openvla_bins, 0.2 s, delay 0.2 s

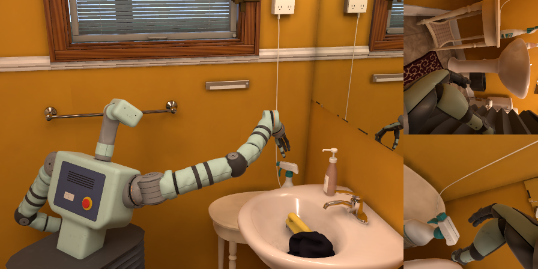R 358 75 1930, 34 92 19, 34 -31 89, 60, tips 13 3 105, 18 75 105, 4 76 105. L -342 456 1959, 55 -14 -82, -76 -50 -42, 81, tips 13 10 103, 18 -89 104, 3 -90 105. Camera 1700, 0 -94 -34

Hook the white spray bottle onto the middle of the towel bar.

129 129 133 128 128 128 191 128 128 128 128 128 128 128 128 128 128 128 128 128 128 128 255 128 128 128 128 128 128 128 128 128
